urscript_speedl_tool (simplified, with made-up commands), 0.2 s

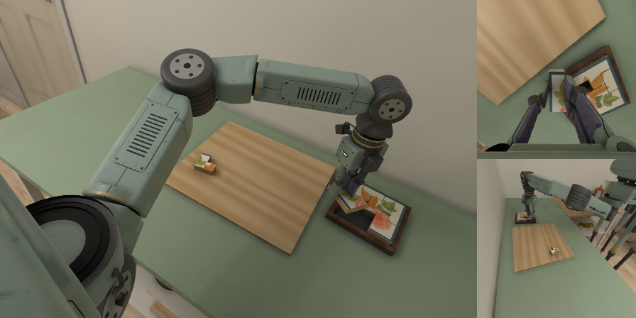R 296 500 462, 0 100 0, 94 0 34, 27. Base. Camera 581, 6 68 73, 100 -9 0

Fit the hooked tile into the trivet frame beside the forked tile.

speedl(in_tool([-0.085, 0.027, 0.018, -0.01, 0.02, -1.23]), a=5)
rq_move(209)
set_base([0.000, 0.000, 0.00])
